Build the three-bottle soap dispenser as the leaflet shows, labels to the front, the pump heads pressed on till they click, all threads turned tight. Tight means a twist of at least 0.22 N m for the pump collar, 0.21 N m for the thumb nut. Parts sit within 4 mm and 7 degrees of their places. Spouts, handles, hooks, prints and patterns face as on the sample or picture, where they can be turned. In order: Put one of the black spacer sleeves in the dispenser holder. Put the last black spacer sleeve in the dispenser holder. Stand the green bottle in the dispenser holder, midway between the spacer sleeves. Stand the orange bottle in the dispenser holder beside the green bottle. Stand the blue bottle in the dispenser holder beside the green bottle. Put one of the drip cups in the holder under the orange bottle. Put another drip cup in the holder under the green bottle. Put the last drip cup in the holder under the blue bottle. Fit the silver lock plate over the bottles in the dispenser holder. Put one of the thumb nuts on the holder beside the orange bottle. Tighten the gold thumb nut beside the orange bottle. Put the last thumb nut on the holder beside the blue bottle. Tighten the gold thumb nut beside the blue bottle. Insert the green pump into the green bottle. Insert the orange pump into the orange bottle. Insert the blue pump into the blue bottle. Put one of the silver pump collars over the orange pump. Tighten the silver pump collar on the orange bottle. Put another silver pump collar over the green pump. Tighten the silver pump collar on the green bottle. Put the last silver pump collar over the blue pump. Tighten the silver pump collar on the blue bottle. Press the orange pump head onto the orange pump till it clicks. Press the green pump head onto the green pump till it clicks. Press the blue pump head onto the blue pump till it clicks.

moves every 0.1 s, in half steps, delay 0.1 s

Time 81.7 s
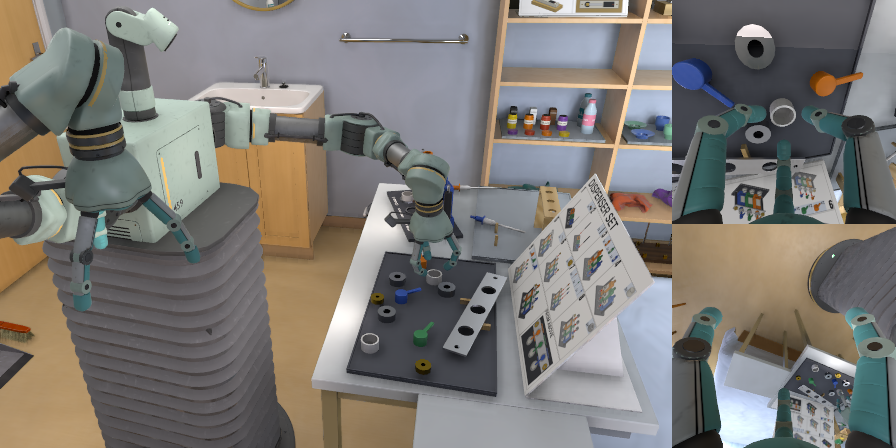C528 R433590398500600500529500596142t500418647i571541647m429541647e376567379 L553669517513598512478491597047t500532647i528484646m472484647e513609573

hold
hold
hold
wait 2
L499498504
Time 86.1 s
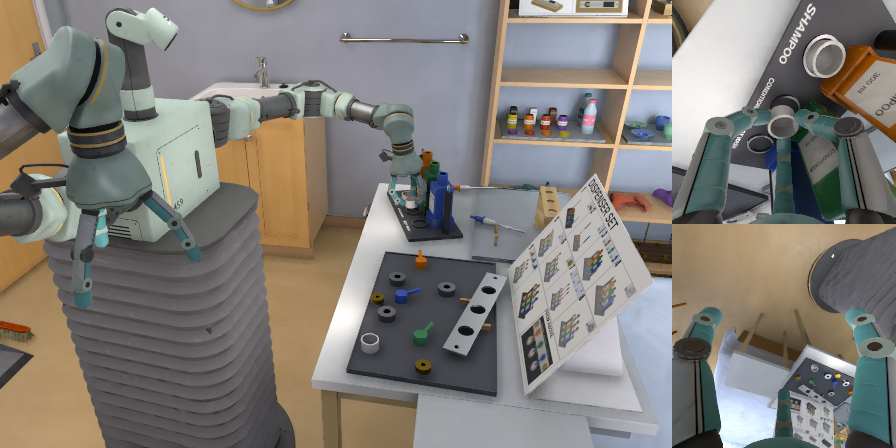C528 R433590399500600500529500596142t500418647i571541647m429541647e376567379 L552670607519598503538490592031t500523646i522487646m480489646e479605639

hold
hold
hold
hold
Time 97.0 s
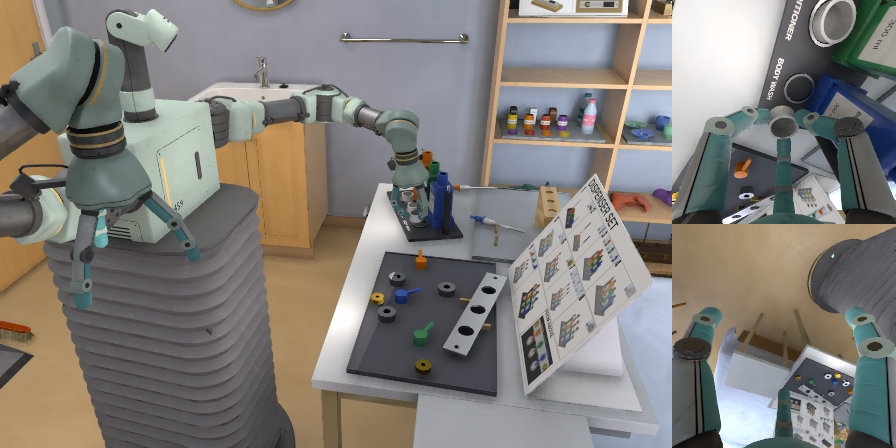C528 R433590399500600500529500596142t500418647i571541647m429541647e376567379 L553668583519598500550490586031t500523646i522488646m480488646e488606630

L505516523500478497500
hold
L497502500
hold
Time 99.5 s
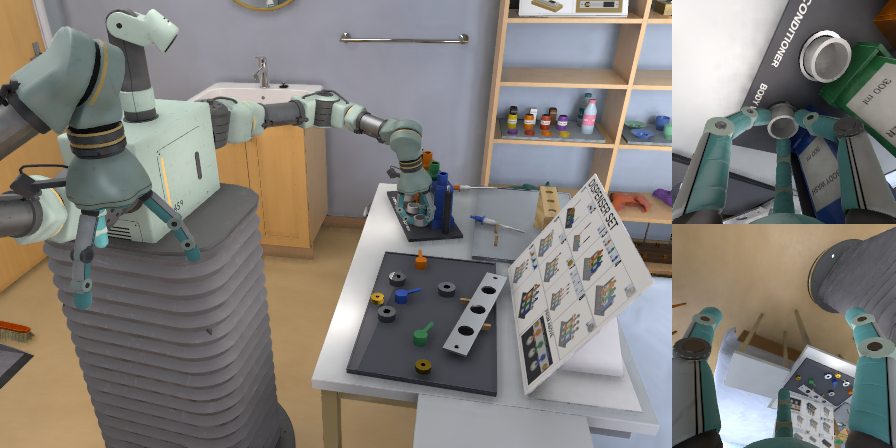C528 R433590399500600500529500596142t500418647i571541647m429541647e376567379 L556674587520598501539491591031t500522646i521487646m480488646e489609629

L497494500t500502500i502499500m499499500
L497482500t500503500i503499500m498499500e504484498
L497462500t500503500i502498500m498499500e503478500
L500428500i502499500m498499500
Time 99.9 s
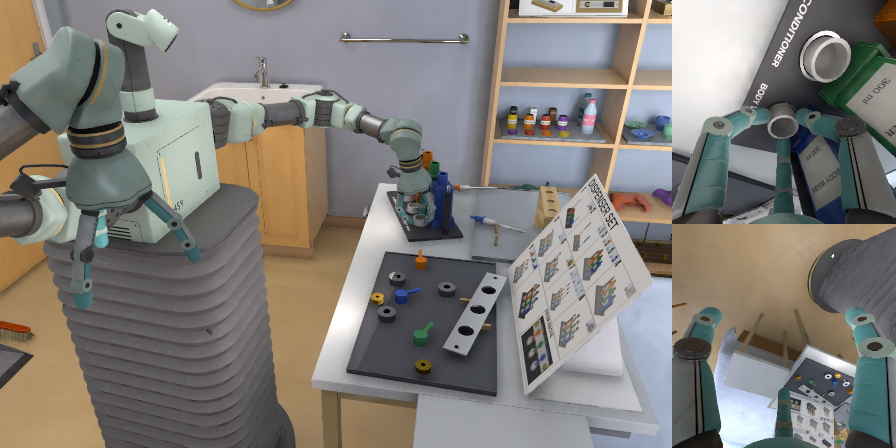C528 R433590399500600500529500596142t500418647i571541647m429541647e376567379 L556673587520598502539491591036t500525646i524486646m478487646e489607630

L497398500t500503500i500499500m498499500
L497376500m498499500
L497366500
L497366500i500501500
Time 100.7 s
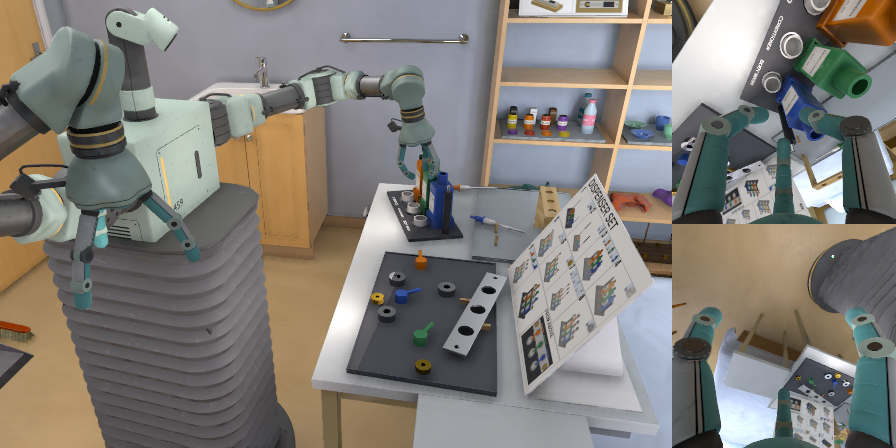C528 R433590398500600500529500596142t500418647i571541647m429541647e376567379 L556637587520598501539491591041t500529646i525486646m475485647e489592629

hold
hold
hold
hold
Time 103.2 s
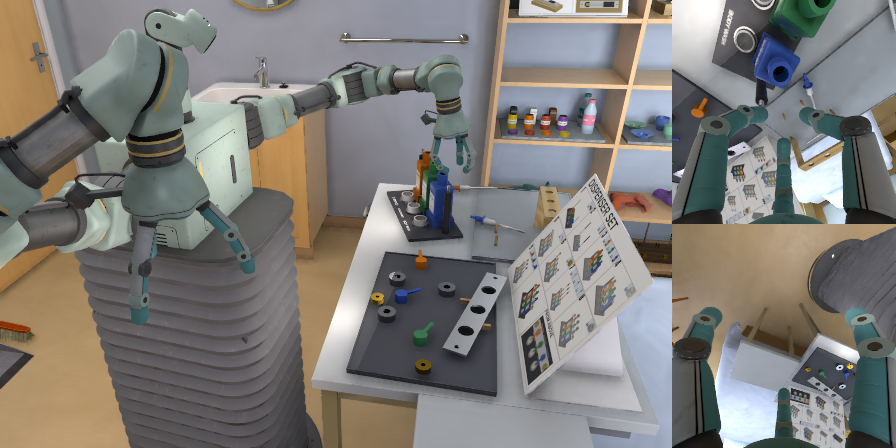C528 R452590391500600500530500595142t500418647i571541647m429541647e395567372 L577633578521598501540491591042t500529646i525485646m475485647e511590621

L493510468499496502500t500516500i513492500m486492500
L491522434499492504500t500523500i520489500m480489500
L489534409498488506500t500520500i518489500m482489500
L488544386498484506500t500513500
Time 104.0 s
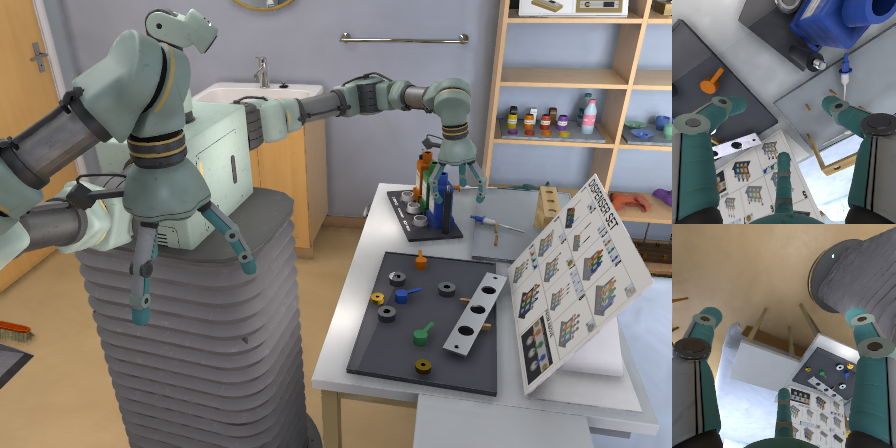C528 R452590391500600500530500595142t500418647i571541647m429541647e395567372 L574644551515599502528494596095t500556647i548472646m452472647e523596603

L484548378497484508500
L487548377497484508500
L487546377497484508500
L487548377497482508500
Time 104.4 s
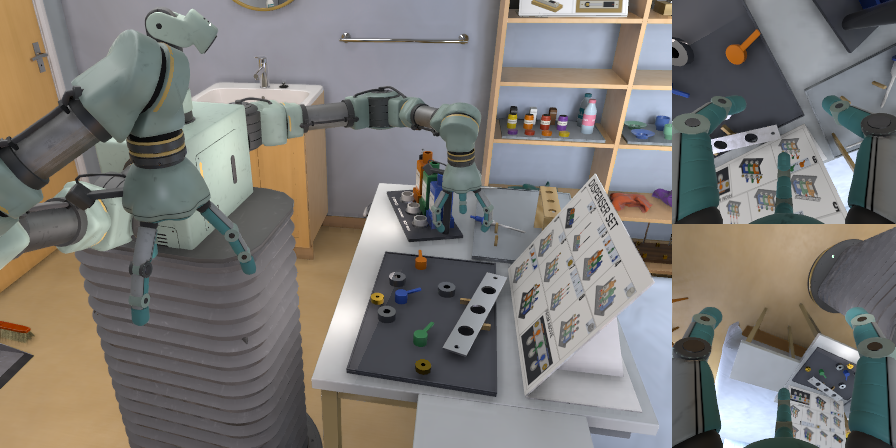C528 R452590391500600500530500595142t500418647i571541647m429541647e395567372 L572653530510600502519496598095t500556647i548472646m452472647e530601587

L487548377497482508500
L487548377497482508500
L486548379497484508500
L487546380498484506500
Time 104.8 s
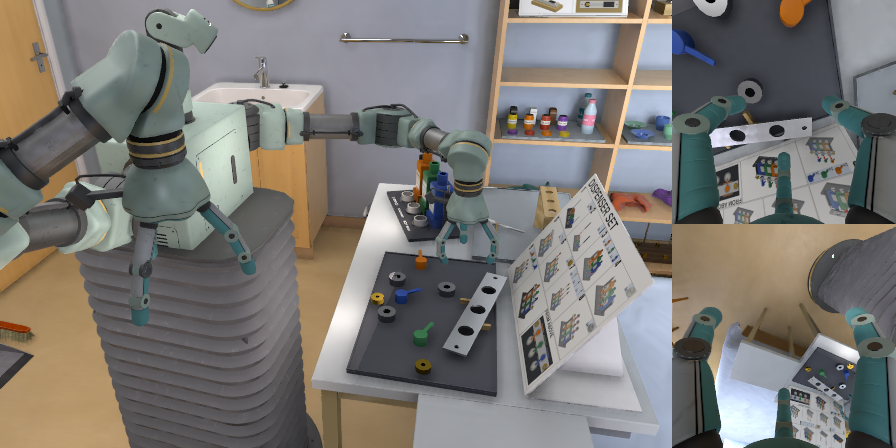C528 R452590390500600500530500595142t500418647i571541647m429541647e395567372 L570661509504600501509498600095t500556647i548472646m452472647e533607568

L487544387498484506500
L489536409498488506500
L491526434498492503500
L494514464
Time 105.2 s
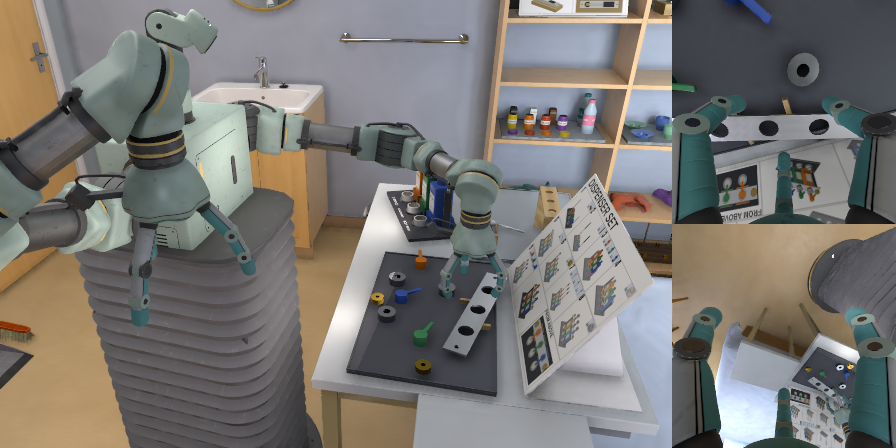C528 R452590390500600500530500595142t500418647i571541647m429541647e395567372 L569669491500600501500499600095t500556647i548472646m452472647e533611550

hold
hold
hold
hold
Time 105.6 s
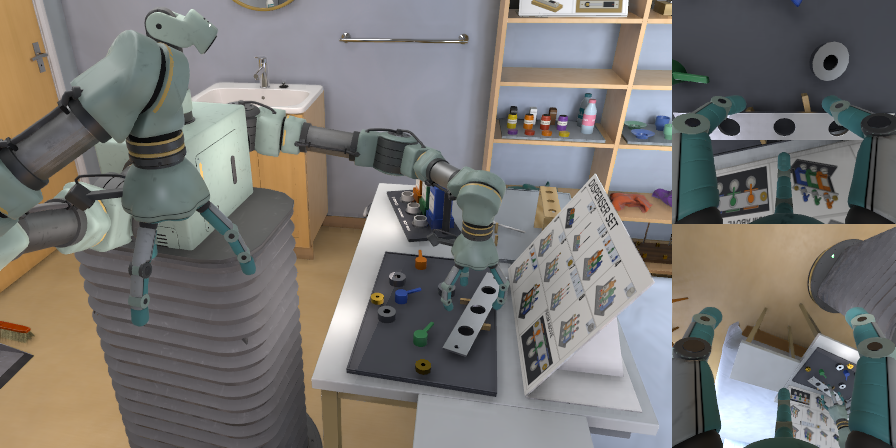C528 R452590391500600500530500595142t500418647i571541647m429541647e395567372 L568670487500600500499500600095t500556647i548472646m452472647e532612548

L498496503500498500500
hold
hold
hold
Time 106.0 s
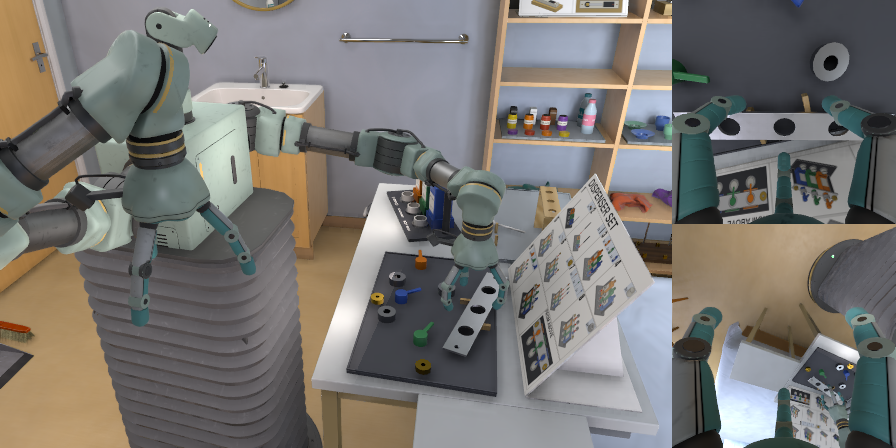C528 R452590390500600500530500595142t500418647i571541647m429541647e395567372 L568670488500600500498500600095t500556647i548472646m452472647e532612549

hold
hold
L499498504
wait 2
L499510504
L499524504
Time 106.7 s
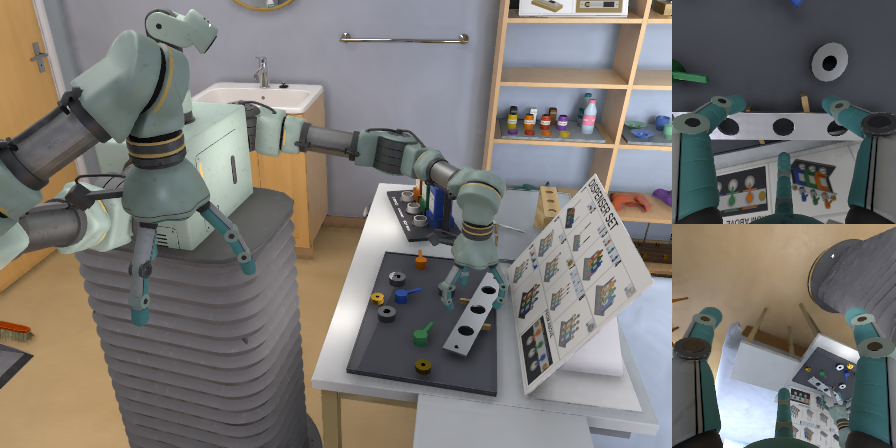C528 R452590390500600500530500595142t500418647i571541647m429541647e395567372 L568670488500600500499500600095t500556647i548472646m452472647e532612549

L498536503499502502500
L498536503
L498524503
hold
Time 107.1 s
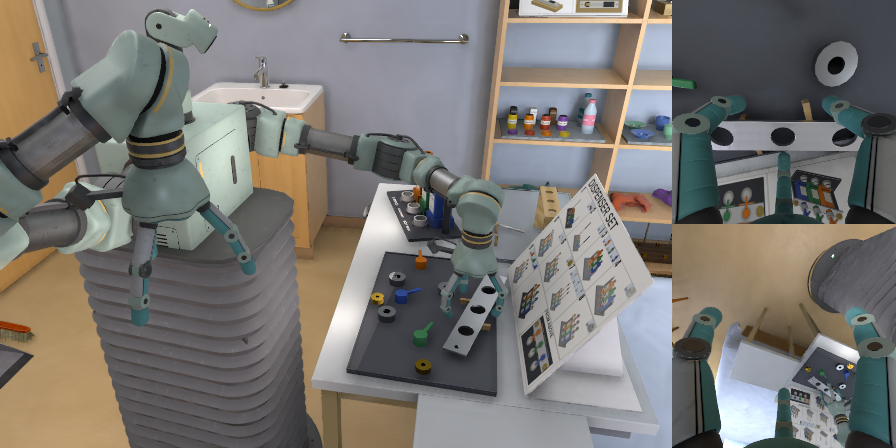C528 R452590390500600500530500595142t500418647i571541647m429541647e395567372 L568676488499600500499500600095t500556647i548472646m452472647e532616549

L499502502
Lt500496500i496502500m503502500
Lt500488500i489506500m510506500
Lm510506500
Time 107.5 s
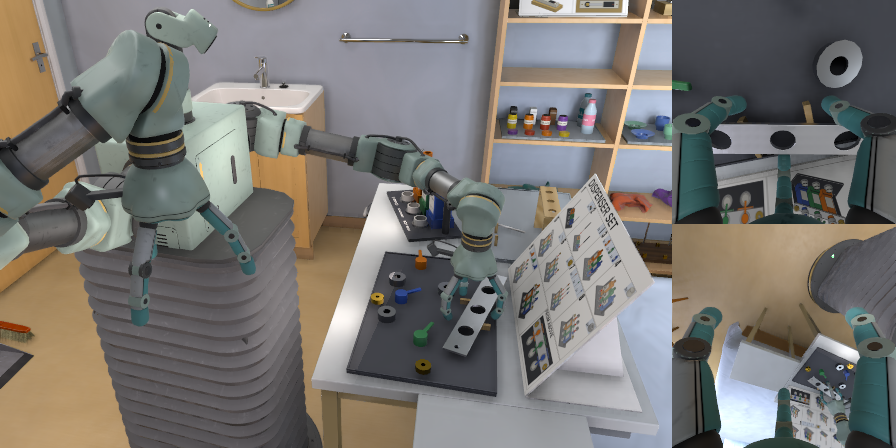C528 R452590390500600500530500595142t500418647i571541647m429541647e395567372 L568677488499600500499500600088t500552647i545474647m454474647e532616548

Lt500489500i490506500m510506500
Lt500489500i490506500m498498500
Lt500488500i490506500
Lt500501500i490506500
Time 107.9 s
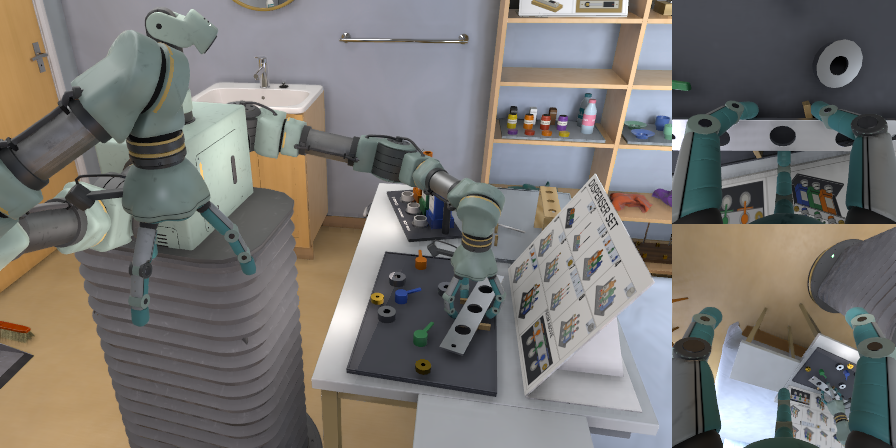C528 R452590390500600500530500595142t500418647i571541647m429541647e395567372 L569677488499600500499500600068t500541647i532481647m458476647e532616549

Li490506500
Lt500496498i498501499m505503499
Lt500490498i497502498m510506499
Lt500486497i494503496m514508498
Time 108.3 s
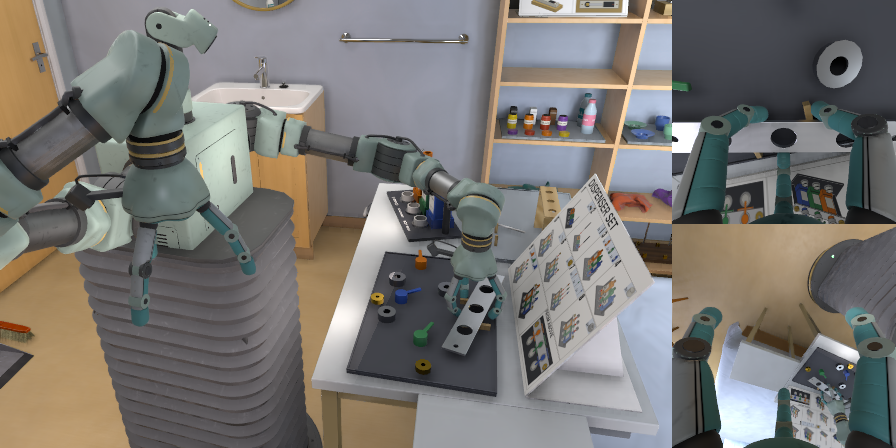C528 R452590390500600500530500595142t500418647i571541647m429541647e395567372 L568677488499600500499500600063t500542647i526485646m460476646e532616548

hold
Lt500487498i492503498
Li492501498
hold
L496496495498500499500m509503499
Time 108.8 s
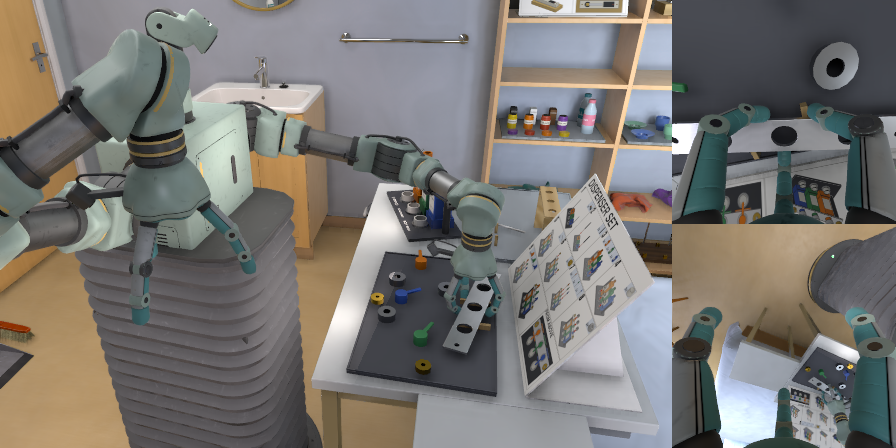C528 R452590391500600500530500595142t500418647i571541647m429541647e395567372 L569677489499600500499500600056t500538647i525488645m463479646e532616549

Li492500498
L497496498
Lt500492498m510504498
hold
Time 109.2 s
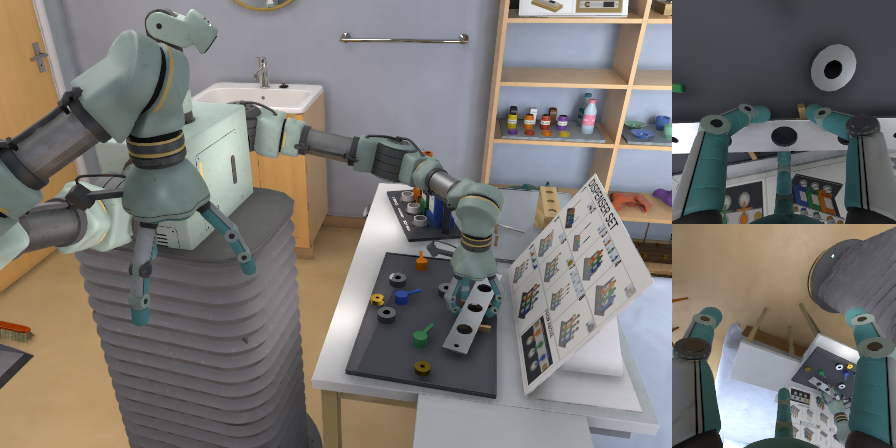C528 R452590390500600500530500595142t500418647i571541647m429541647e395567372 L568677488500600500499500600055t500535646i525488645m462478646e532616549

hold
Li491499498m511504498
hold
L497494500
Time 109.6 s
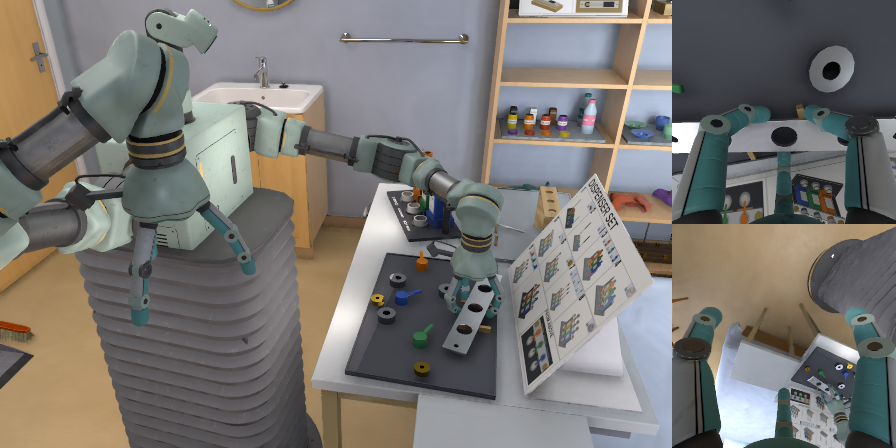C528 R452590390500600500530500595142t500418647i571541647m429541647e395567372 L568677488500600500499500600054t500534646i525488645m462478646e532616549

L498478503500498500500
L499458509500496500500t500495499i491498498m512504498
L505428531500490500500
L511408560500484500500t500496498i494502498m510507498
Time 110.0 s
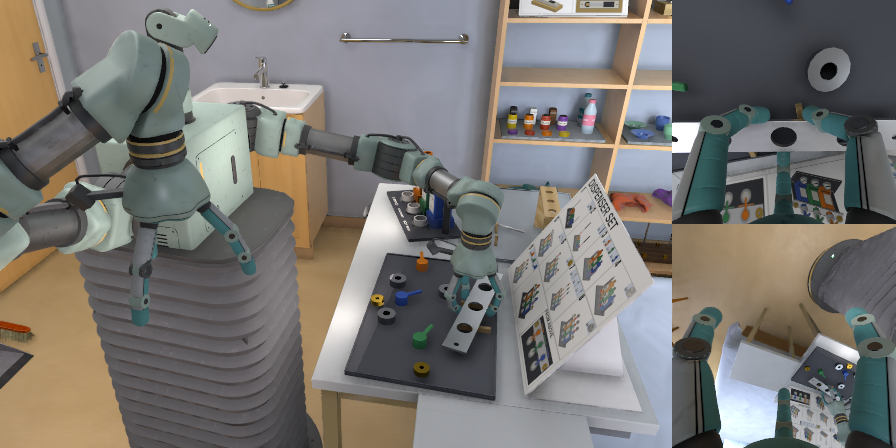C528 R452590390500600500530500595142t500418647i571541647m429541647e395567372 L568674488500600500498500600053t500532646i524487645m462477646e532613550

L518402592500480500500
L521410611500482500500t500496499
L525424626500484500500
L526434632500486500500
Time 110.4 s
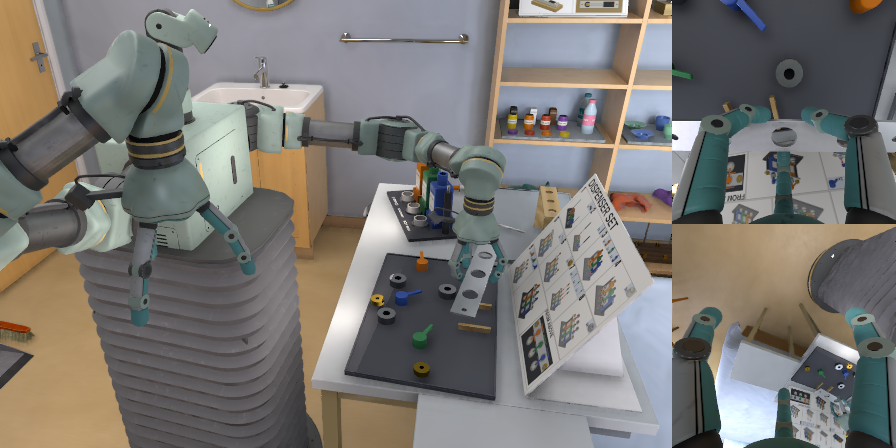C528 R452590391500600500530500595142t500418647i571541647m429541647e395567372 L571659503500600500488500599052t500531645i524489645m462478647e534604565

L525442636500486500500
L523446637500486500500
L519448639500486500500
L513448640500486500500
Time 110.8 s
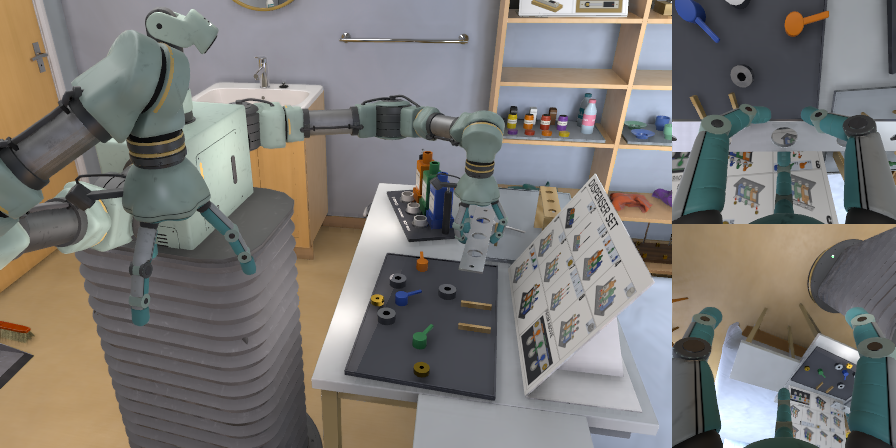C528 R452590390500600500530500595142t500418647i571541647m429541647e395567372 L576649525500600500480500598052t500531645i524489645m462478647e531598582

L506448640500484500500
L500448640500484500500
L494448639500484500500
L489448639500484500500
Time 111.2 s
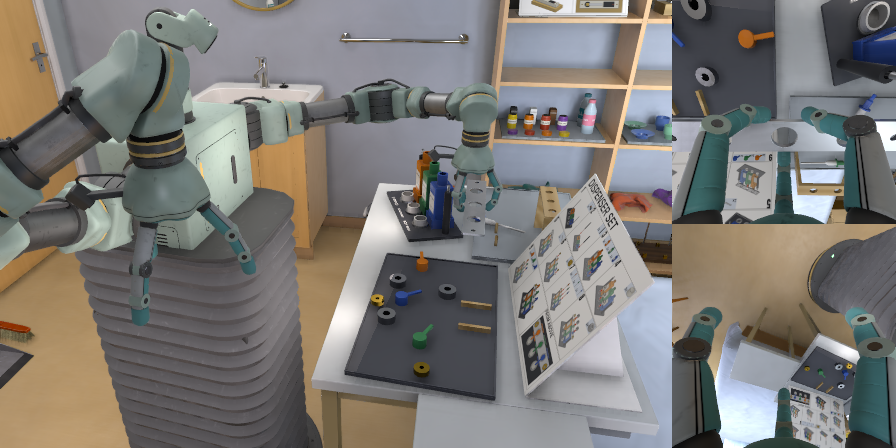C528 R452590391500600500530500595142t500418647i571541647m429541647e395567372 L577641549500600500471501596052t500531645i524489645m462478647e525593599

L480448638500484500500
L473448638502484501500
L467450636502486501500
L465452635502486501500
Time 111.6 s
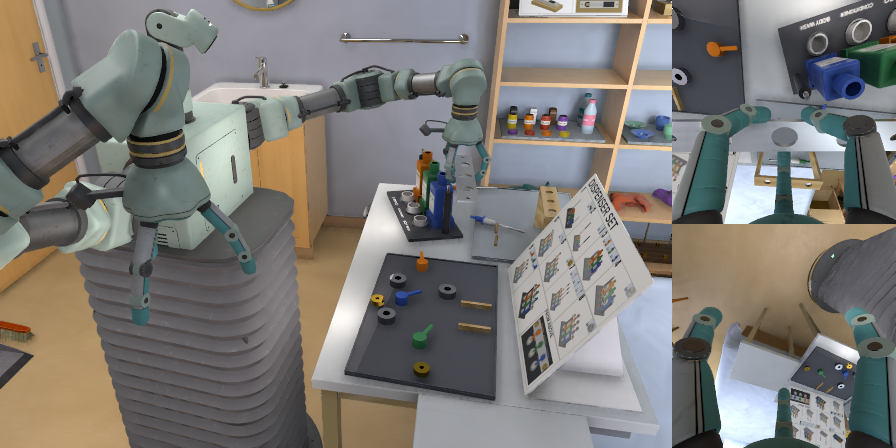C528 R452590391500600500530500595142t500418647i571541647m429541647e395567372 L574633572500600500462500593052t500531645i524489645m462478647e516589614

L461462637500484500500
L461476637501482498500
L461508630501480498500
L466542613500478500500
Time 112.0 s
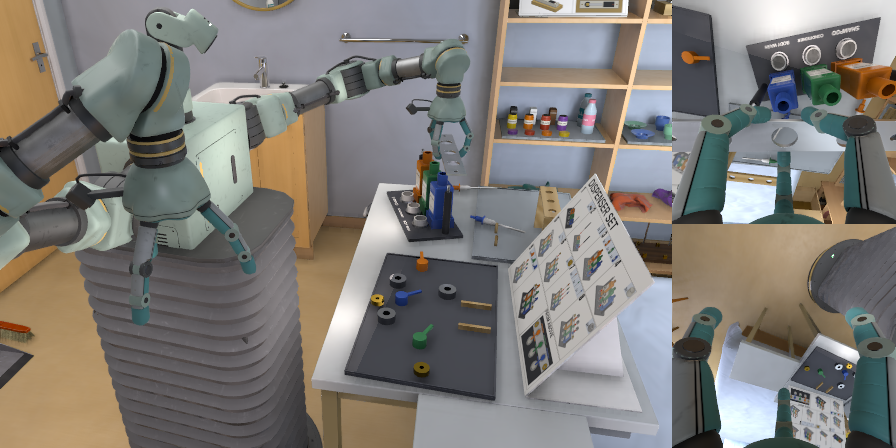C528 R452590391500600500530500595142t500418647i571541647m429541647e395567372 L568627595500600500453500589052t500531645i524489645m462478647e505587626

L476560579502480501500
L486560544502484501500i494500499
L494540515
hold
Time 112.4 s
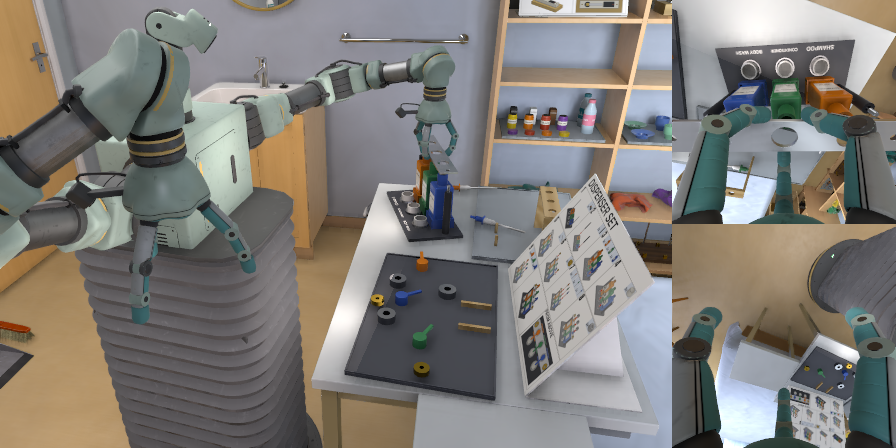C528 R452590391500600500530500595142t500418647i571541647m429541647e395567372 L564637608500600500444500583052t500531645i524489645m462478647e499593632

hold
hold
hold
hold
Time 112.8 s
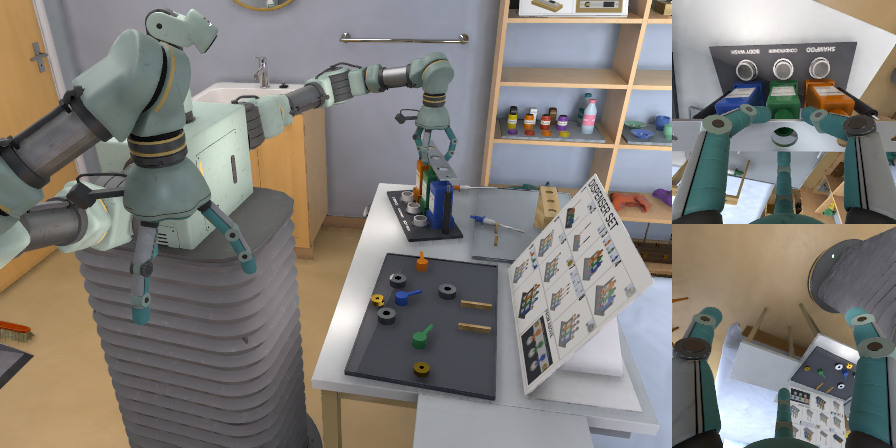C528 R452590391500600500530500595142t500418647i571541647m429541647e395567372 L564639608500600500443500582052t500531645i524489645m462478647e499593632

hold
Li494499498
L498496496m511506498
hold
hold
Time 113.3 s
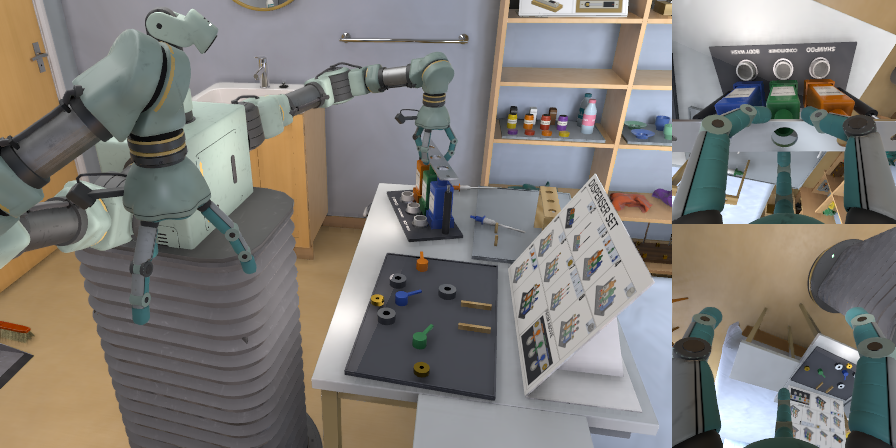C528 R452590391500600500530500595142t500418647i571541647m429541647e395567372 L564639608500600500443500582052t500531645i524489645m462478647e499593632

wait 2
L497498500500498497500
L497504500500496497500
L496508502500494497500
L496510502
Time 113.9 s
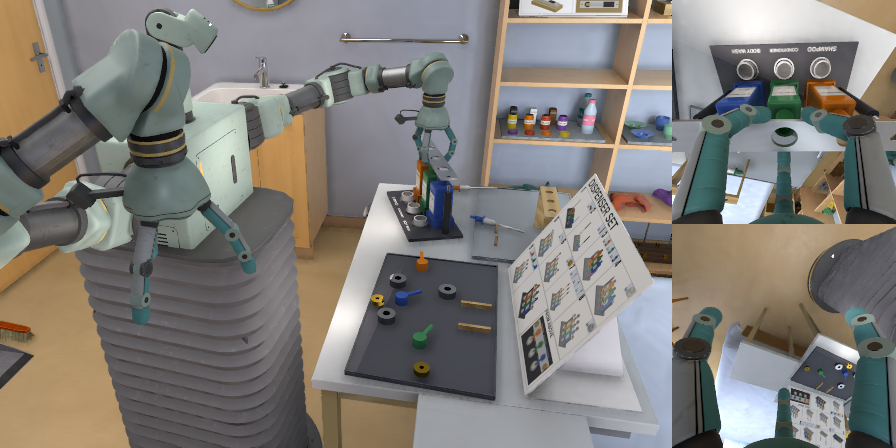C528 R452590391500600500530500595142t500418647i571541647m429541647e395567372 L564639608501600500442500582052t500531645i524489645m462478647e499594632

L497510500
L497510500
L497510500
L497510500
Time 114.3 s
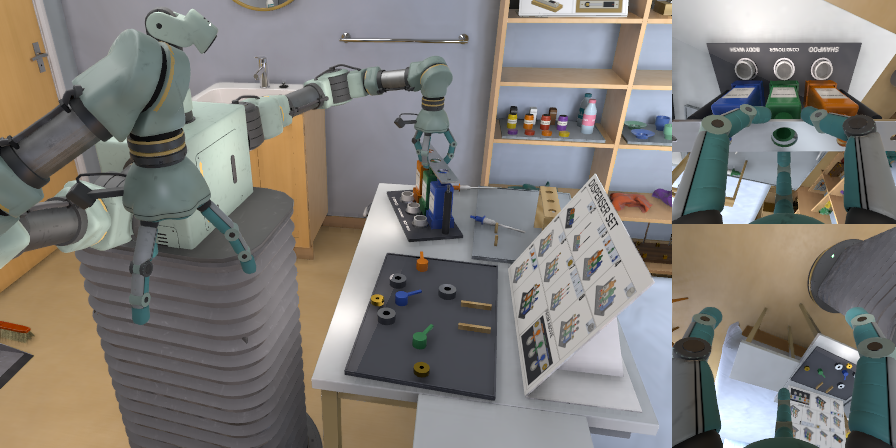C528 R452590391500600500530500595142t500418647i571541647m429541647e395567372 L564642608501600500441500581052t500531645i524489645m462478647e498595633

L498510499
L498512499
L497512500
L497512500
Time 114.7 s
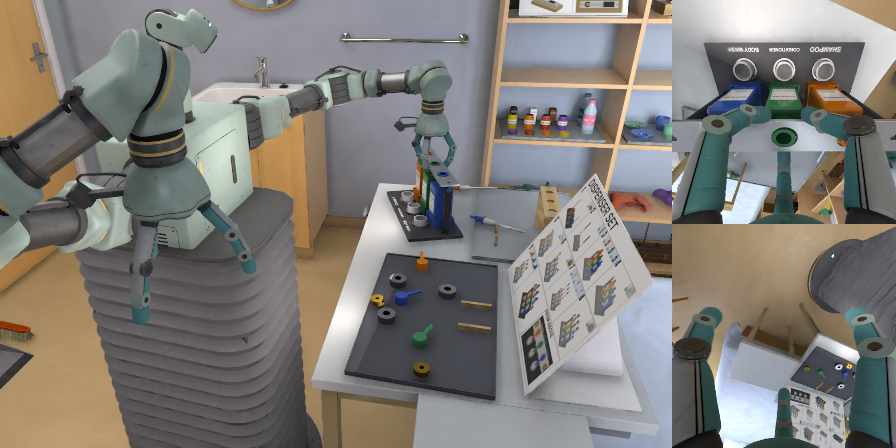C528 R452590391500600500530500595142t500418647i571541647m429541647e395567372 L564644608501600500441500581052t500531645i524489645m462478647e498596633

L497510500
L498510499
L496510499
L496512499
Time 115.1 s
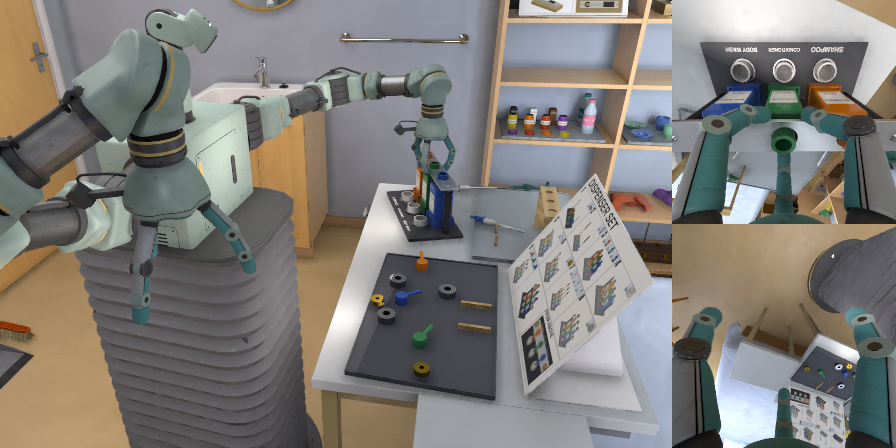C528 R452590391500600500530500595142t500418647i571541647m429541647e395567372 L564647608501600500441500581052t500531645i524489645m462478647e498596633

L497508500m511505498
L497496500
Li495500499m510506498
hold
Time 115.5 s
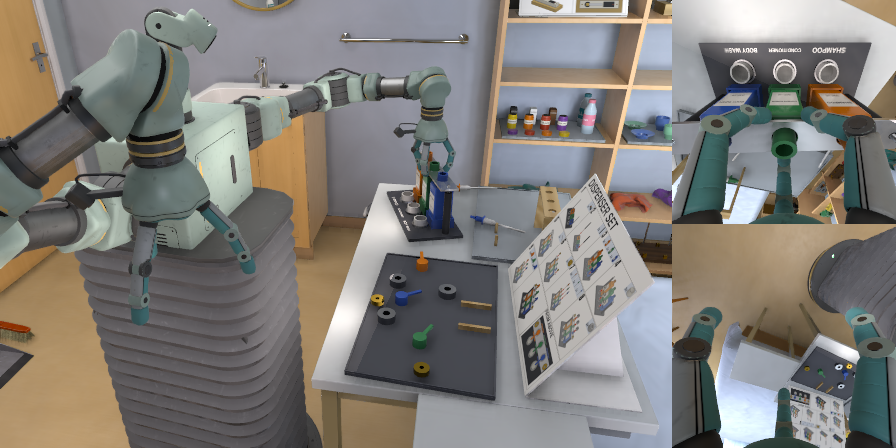C528 R452590391500600500530500595142t500418647i571541647m429541647e395567372 L564648608501600500441501581051t500530645i524489644m462478647e498597633

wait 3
Lt500498499i496500499m509505498
Lt500499500i498500500m504502500
Lt500501500i501500500m499500500
Lt500502500i502499500m498499500
